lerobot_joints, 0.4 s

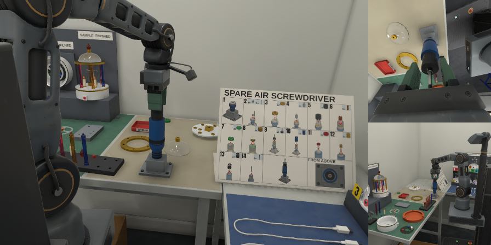R joints 33 1 106 0 73 -112, 373 -202 231, 0 0 -100, -98 18 0, 46. Torso joints 386. Base. Camera -341 -247 447, 93 -5 -36, -4 -100 5
{"j1.pos": 33.0, "j2.pos": 0.6, "j3.pos": 106.5, "j4.pos": 0.2, "j5.pos": 72.8, "j6.pos": -112.5, "grip.pos": 49, "t1.pos": 386.2, "forward.pos": 0.0, "left.pos": 0.0, "turn_left.pos": 0.0}

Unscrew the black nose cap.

{"j1.pos": 32.9, "j2.pos": 0.6, "j3.pos": 106.5, "j4.pos": 0.0, "j5.pos": 72.9, "j6.pos": -61.0, "grip.pos": 48, "t1.pos": 386.2, "forward.pos": -0.1, "left.pos": 0.0, "turn_left.pos": 0.0}
